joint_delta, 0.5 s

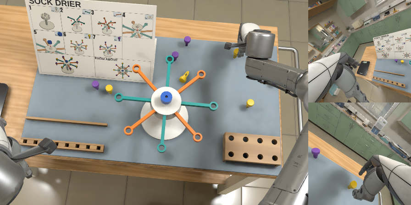R joints 50 90 -100 77 49 -22 92, 531 -798 94, 0 0 -100, 67 -74 0, 30, tips 13 19 134, 16 83 135, 6 47 80, -11 43 71. L joints 107 38 -65 96 -104 95 -100, 559 -50 483, 0 0 -100, -100 0 0, 104, tips 9 10 133, 25 -112 135, 6 -113 135, -11 -113 131. Torso joints 853. Base. Camera 258 -165 1165, 27 -23 -94, -64 -77 1

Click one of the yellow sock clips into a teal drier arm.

R509489467486475513538499t500500500i500500500m500500500r500500500 L501500500499501501499500 T499 B500500500
